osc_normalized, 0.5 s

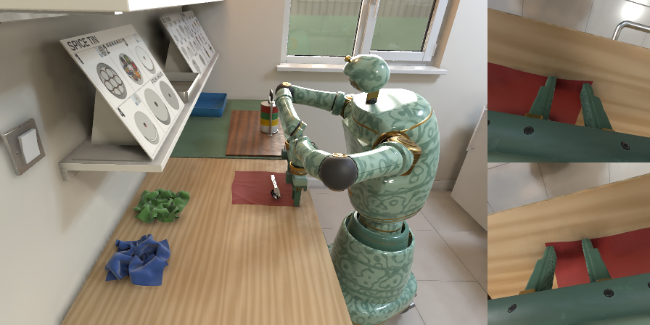R 418 -37 13, 1 0 -100, 0 100 0, 36. L 421 153 13, 0 0 -100, 0 100 0, 34. Base. Camera 615 1111 676, 0 -88 -47, -100 -1 2

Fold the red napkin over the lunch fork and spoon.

[0.003, 0.008, 0.003, 0.003, 0.000, -0.001, 0.41, 0.001, -0.006, -0.001, 0.000, 0.000, 0.000, 0.43, 0.000, 0.000, 0.000]
